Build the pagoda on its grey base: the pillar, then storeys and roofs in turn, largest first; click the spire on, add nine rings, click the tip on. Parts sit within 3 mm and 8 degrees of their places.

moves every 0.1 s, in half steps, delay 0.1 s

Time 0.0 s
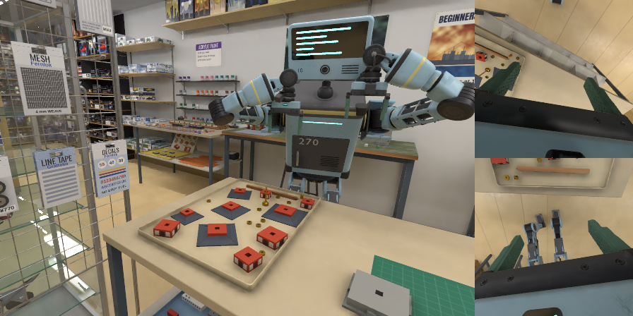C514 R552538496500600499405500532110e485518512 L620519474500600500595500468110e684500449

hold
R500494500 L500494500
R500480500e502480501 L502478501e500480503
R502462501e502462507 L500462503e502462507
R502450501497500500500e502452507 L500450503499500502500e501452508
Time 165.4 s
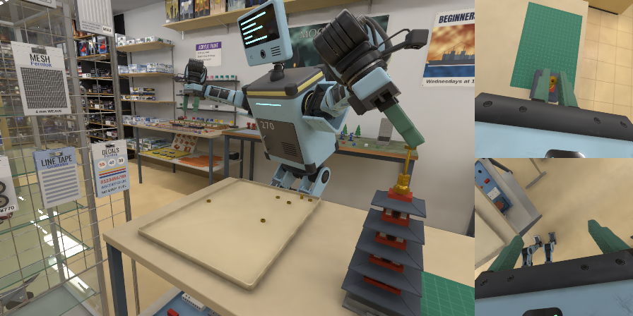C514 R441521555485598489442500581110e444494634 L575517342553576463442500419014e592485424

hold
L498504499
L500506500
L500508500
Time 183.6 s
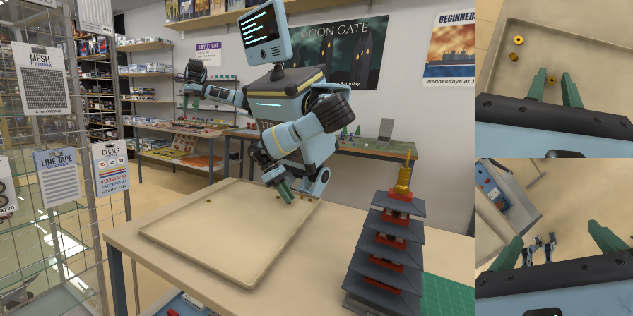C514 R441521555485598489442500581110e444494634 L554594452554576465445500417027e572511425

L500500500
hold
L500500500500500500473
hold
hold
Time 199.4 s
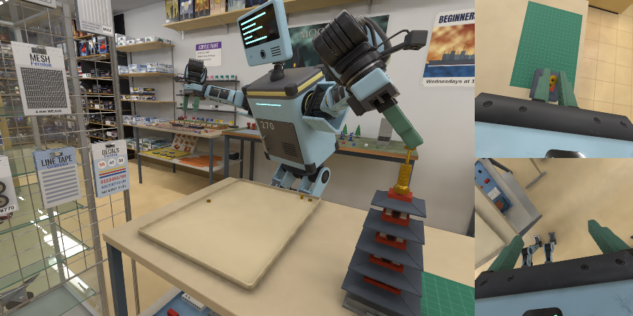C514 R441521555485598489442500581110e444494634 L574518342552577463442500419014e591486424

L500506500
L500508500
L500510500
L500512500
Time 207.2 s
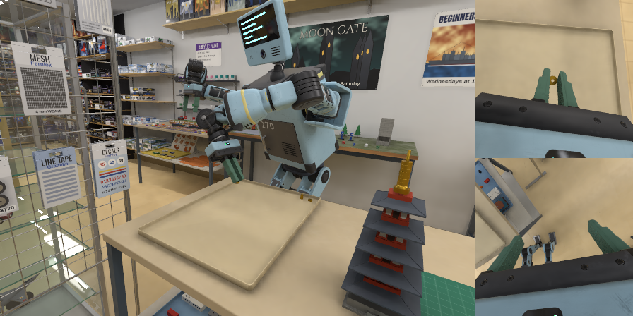C514 R441521555485598489442500581110e444494634 L509560416545577455430500428014e558493432

L574438413498494499500e581470471
L574438413498494499500e579474476
L575438411500496500500e575476481
L575438411500496500500e571480486
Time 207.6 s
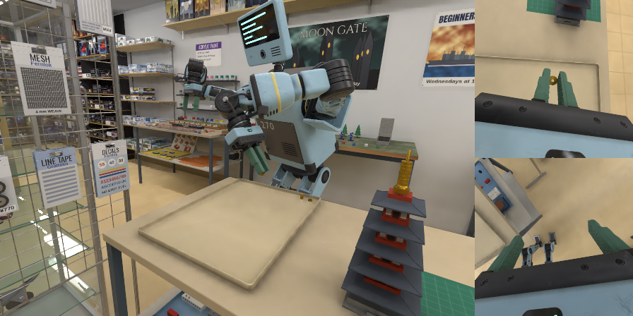C514 R441521555485598489442500581110e444494634 L526547396547577457433500426014e575487427

L575436414500494500500e564482491
L575436414498494499500e558482496
L575438411498494499500
L574438413
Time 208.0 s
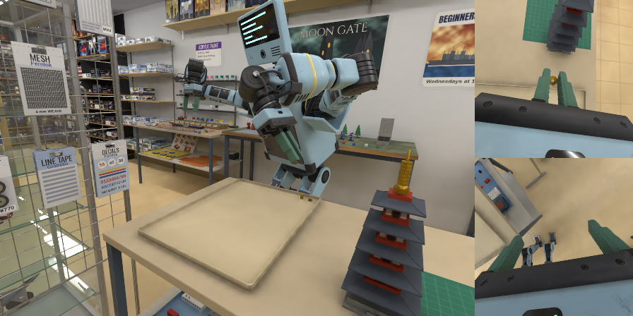C514 R441521555485598489442500581110e444494634 L542533377549577460436500423014e588484425

L574438413500496500500
L575438411500494500500
L574440413498494499500e502486504
L571450416498496499500e493488505
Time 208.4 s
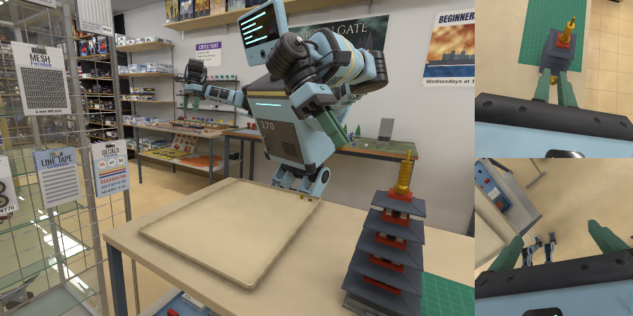C514 R441521555485598489442500581110e444495634 L559519358551577462440501420014e592482425

L565462424497496500500e487502500
L552492442e494516495
L535516464e499518492
L517518483498500499500e504514495
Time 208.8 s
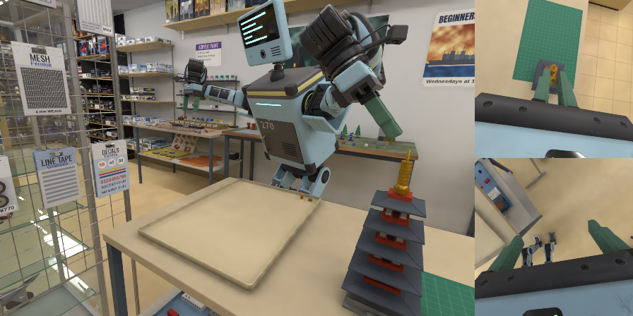C514 R441522555485598489442500581110e444495634 L570516345551577463441500419014e591484425

hold
hold
hold
hold
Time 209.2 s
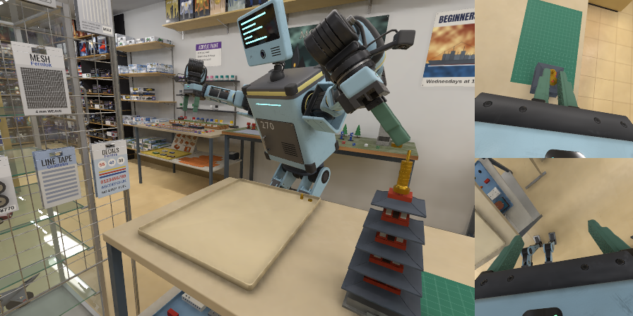C514 R441521555485598489442500581110e444494634 L571517345552577462441500419014e591485425

hold
L507500495
L516498490
L520498488
L519498487
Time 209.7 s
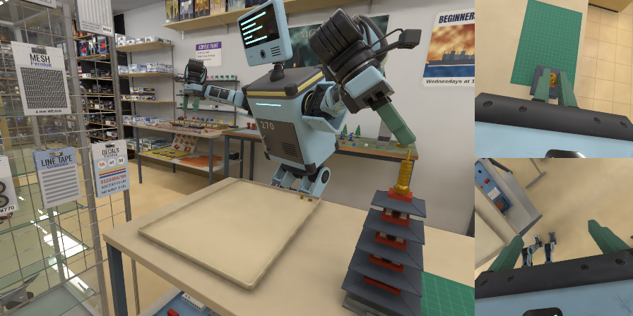C514 R441521555485598489442500581110e444494634 L574517343552577463442500419014e592485424

L510502490
L503506497
hold
hold
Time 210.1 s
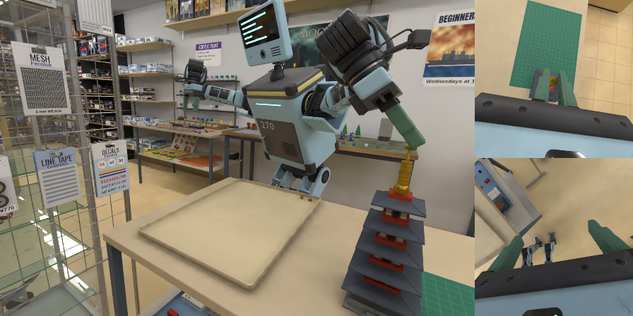C514 R441521555485598489442500581110e444494634 L575518342552577462441500419014e592486424

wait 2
L499502502
L499504502
L502506501
L500508500
L500508500
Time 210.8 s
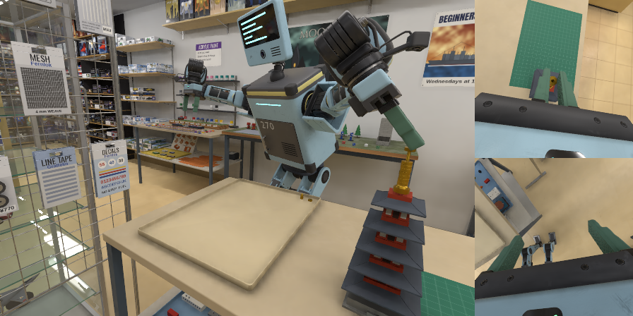C514 R441521555485598489442500581110e444494634 L575518342552577462441500419014e593486424

L500510500
L500512500
L500512500
L500510500
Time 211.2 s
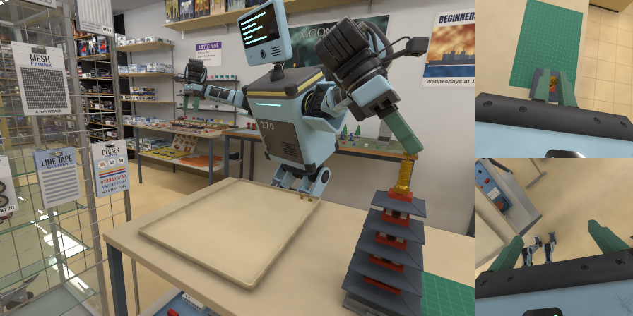C514 R441521555485598489442500581110e444494634 L575521342552577462442500419014e593487424

L500510500
L500510500
L500508500
L500500500
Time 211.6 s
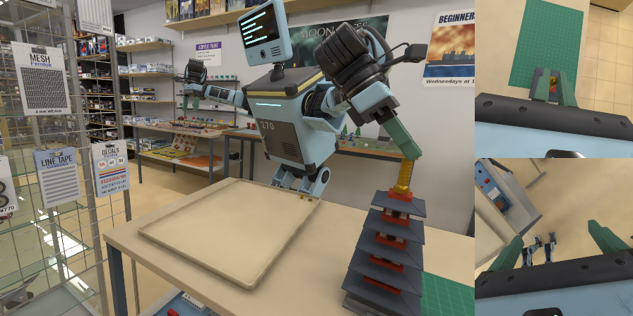C514 R441521555485598489442500581110e444494634 L575523342552577462441500419014e594488424

hold
hold
hold
hold
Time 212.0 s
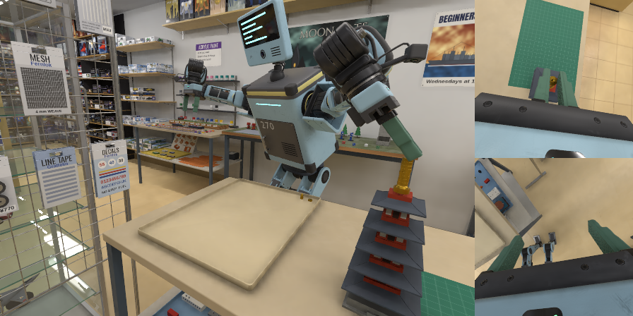C514 R441521555485598489442500581110e444494634 L575522342552577462441500419014e594488424

hold
L500500500500500500513
hold
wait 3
L492490506
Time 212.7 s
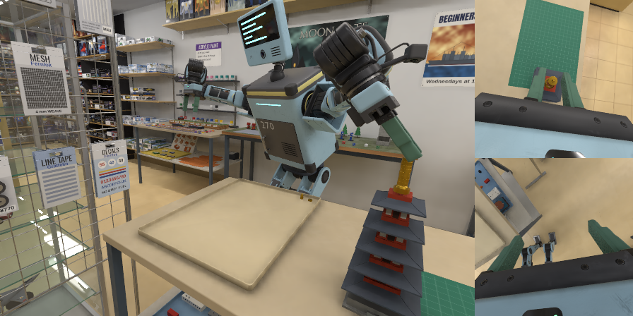C514 R441521555485598489442500581110e444494634 L575522342552577462441500419027e594488424

L481474520500498500500
L478478552503492503500
L483500590506482508500
L496522616507474511500
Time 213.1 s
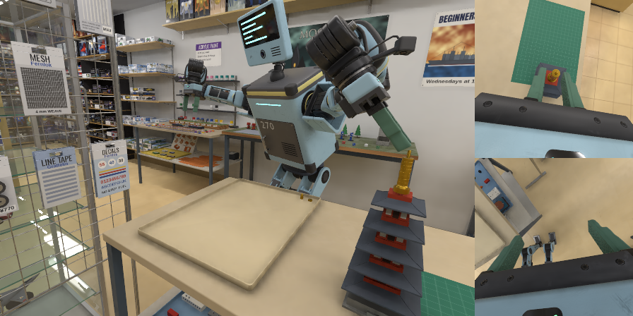C514 R441521555485598489442500581110e444494634 L571519350552578466445500416027e598486424

L504538627507470514500e576512502
L507546630509468515500e569502507
L508550633508464512500e564496513
L505554633507460511500e552500512
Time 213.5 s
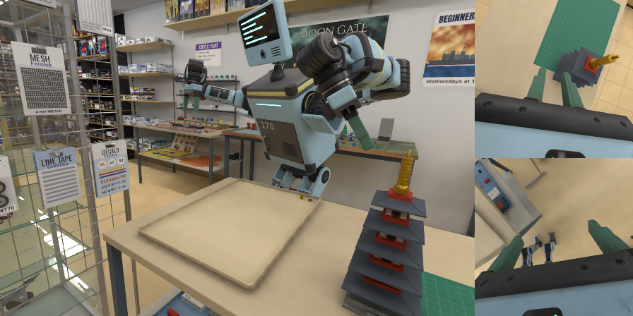C514 R441521555485598489442500581110e444494634 L572527377549585480465499407027e614487426

L506560632505458507500e542508509
L507564627503454503500e532514505
L507568624503450500500e526530500
L507572622504446498500e521546496
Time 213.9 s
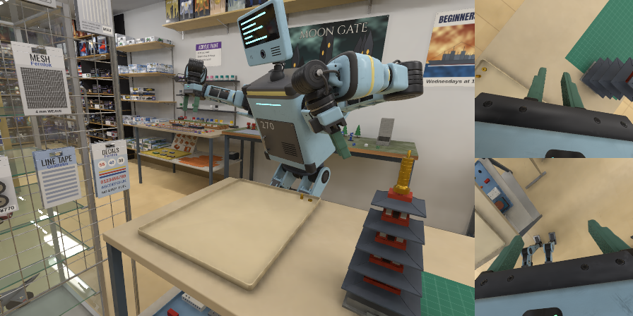C514 R441521555485598489442500581110e444494634 L573540405550587497496498400027e622490427

L509576618505442494500e515556494
L509578616505440491500e511550496
L507578612506440489500
L504576609507440488500
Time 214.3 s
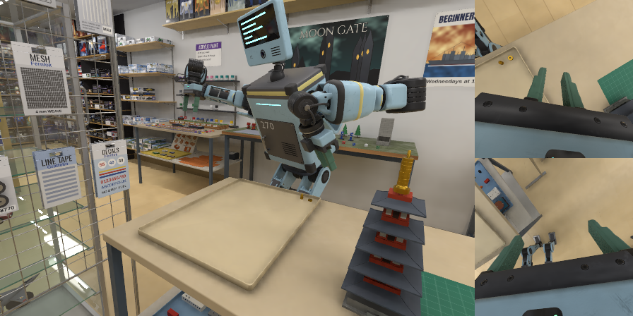C514 R441522555485598489442500581110e444495634 L575556430550584519537499407027e624500426

L504576609509440489500
L503578603509442492500
L501580594509446492500e518538507
L500572570507458495500e509538505
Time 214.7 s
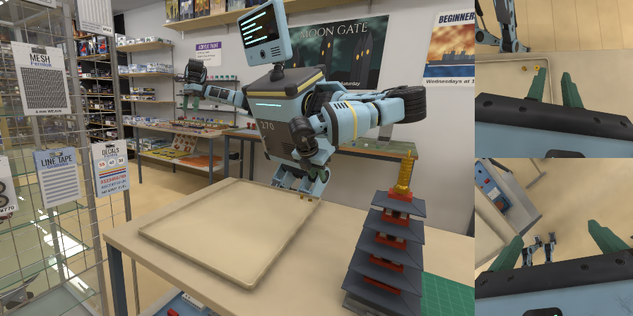C514 R441521555485598489442500581110e444495634 L576573453543579544572499431027e626507426

L501562540504472498500e507526504
L499540517503484500500e506516502
L501518506
hold
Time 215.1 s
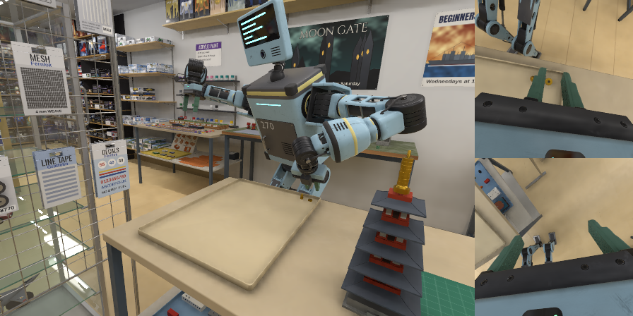C514 R441521555485598489442500581110e444494634 L576584461536576554583500445027e627511427

L500500500
hold
L499512502
L497532503
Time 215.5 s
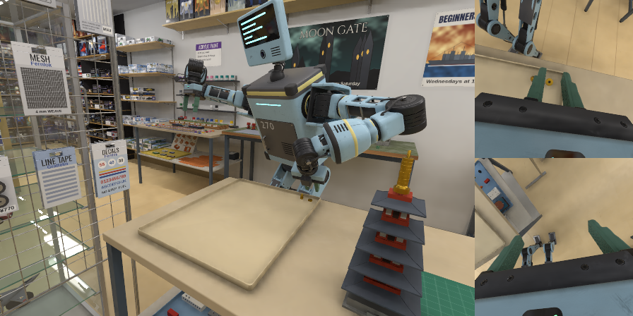C514 R441521555485598489442500581110e444494634 L576585461536576554583500445027e626511427

L499544502
L498544499
L500530500
L500512500
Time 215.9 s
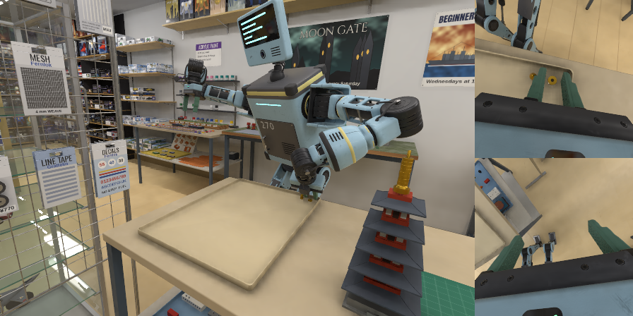C514 R441521555485598489442500581110e444495634 L575594461536576554583500445027e623513425

L500502500
hold
L500500500500498500473
hold
hold
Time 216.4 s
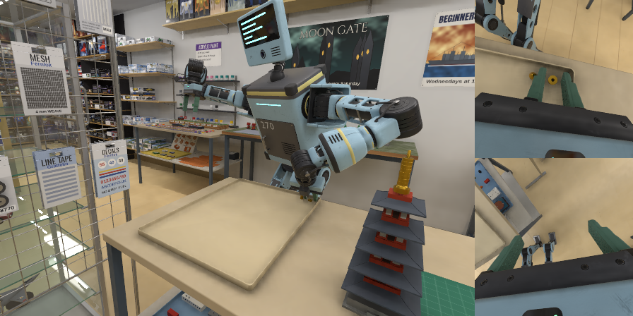C514 R441521555485598489442500581110e444494634 L575594461535576554584500445020e623513425

hold
hold
L500486500499502502500
L500466497
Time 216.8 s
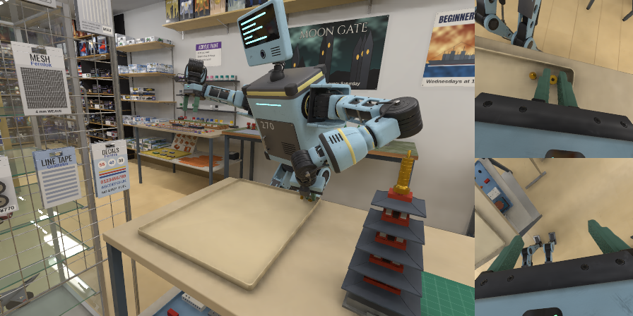C514 R441521555485598489442500581110e444495634 L575594461535576554584500445014e623513426

L501444477499512502500
L499430450496528502500
L498428426493542505500
L497434409492550506500e487474494
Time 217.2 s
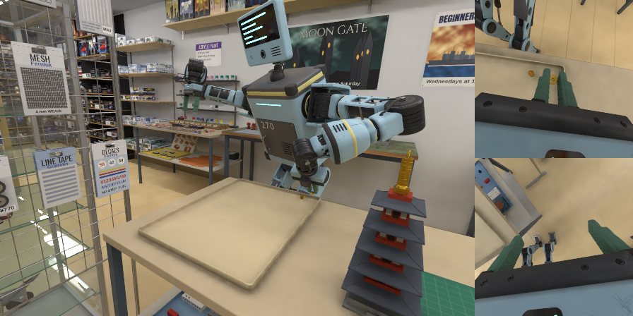C514 R441521555485598489442500581110e444494634 L575581454541579546575500434014e625510426

L496438401494554508500
L497438399492556509500
L497438397492556509500
L494434394495556509500
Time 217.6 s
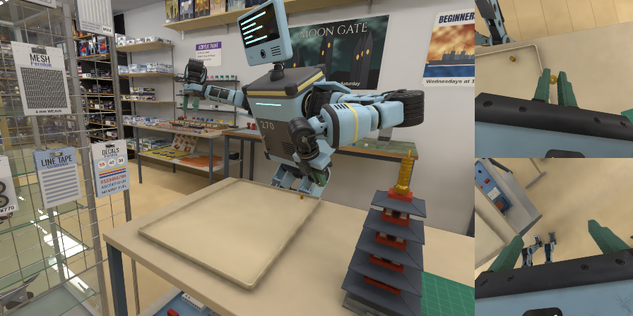C514 R441521555485598489442500581110e444494634 L574567432549584524543501410014e624505426

L492432393496554507500
L492430390496552505500
L491428387499550502500e479450501
L491426387500546500500e470442499
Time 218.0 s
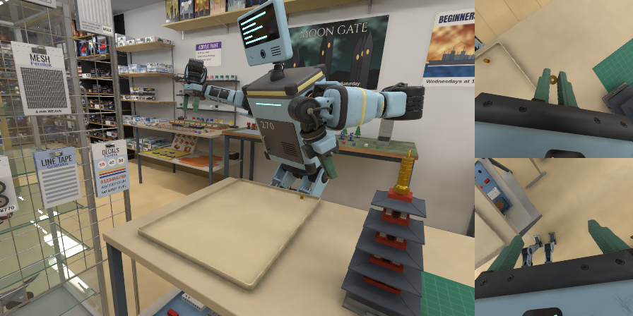C514 R441521555485598489442500581110e444494634 L573552409549587503506500400014e620499425

L491426387497542497500e472454500
L493428388497540495500e463462498
L493426388496536492500e453460498
L493424388495532491500
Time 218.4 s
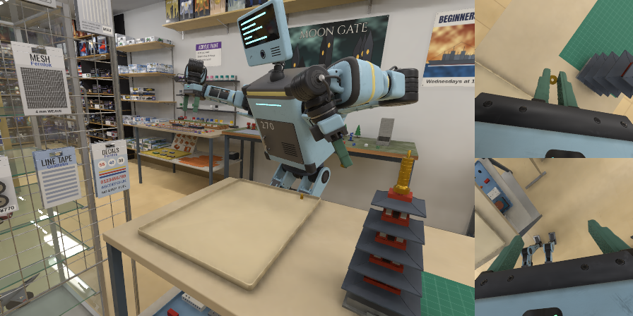C514 R441521555485598489442500581110e444494634 L571536385550586488476501403014e612489425

L493424388493528486500
L493426388493528486500
L495432392492528488500
L499444396492528488500
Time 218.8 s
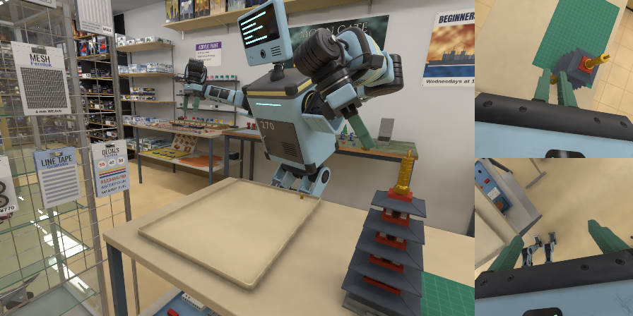C514 R441521555485598489442500581110e444494634 L570520361553581475456501410014e598483425

L506470414492524491500
L511502442494518495500
L512514466495512496500
hold
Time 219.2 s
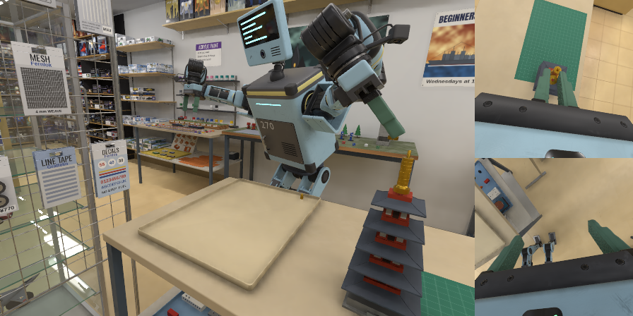C514 R441521555485598489442500581110e444494634 L571516346553577464443500418014e592484425

hold
hold
L501500498
L505502494
